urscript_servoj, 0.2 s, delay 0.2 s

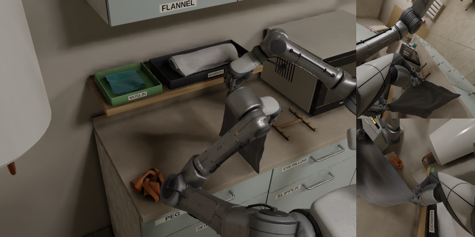R joints 88 25 -46 70 95 -72 -50, 749 88 263, 35 15 -93, -24 97 7, 0, tips 19 52 134, 27 59 137, 7 51 136, -12 51 132. L joints 53 30 -17 139 63 -98 4, 536 51 246, 40 -11 -91, -24 95 -22, 0, tips 18 -48 135, 27 -54 136, 5 -54 136, -11 -52 132. Torso joints 662. Base. Camera -330 543 996, 78 -18 -61, -23 -97 -1
servoj([1.5418, 0.4446, -0.7958, 1.2144, 1.6637, -1.2586, -0.8761]) # right
rq_move(255) # right
set_thumb([0.019, 0.052, 0.134]) # right
set_index([0.027, 0.059, 0.137]) # right
set_middle([0.007, 0.051, 0.136]) # right
set_ring([-0.012, 0.051, 0.132]) # right
servoj([0.9311, 0.5203, -0.2933, 2.4210, 1.0962, -1.7133, 0.0644]) # left
rq_move(255) # left
set_thumb([0.018, -0.048, 0.135]) # left
set_index([0.027, -0.054, 0.136]) # left
set_middle([0.005, -0.054, 0.136]) # left
set_ring([-0.011, -0.052, 0.132]) # left
set_torso([0.662])
set_base([0.000, 0.000, 0.0000])

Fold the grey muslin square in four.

servoj([1.5000, 0.4727, -0.7941, 1.2617, 1.6591, -1.2519, -0.8780]) # right
set_thumb([0.023, 0.090, 0.112]) # right
set_index([0.019, 0.032, 0.124]) # right
set_middle([0.005, 0.039, 0.128]) # right
set_ring([-0.012, 0.052, 0.132]) # right
servoj([0.9353, 0.4944, -0.3436, 2.3992, 1.0767, -1.7132, 0.0799]) # left
rq_move(254) # left
set_thumb([0.024, -0.089, 0.112]) # left
set_index([0.017, -0.029, 0.123]) # left
set_middle([0.006, -0.041, 0.129]) # left
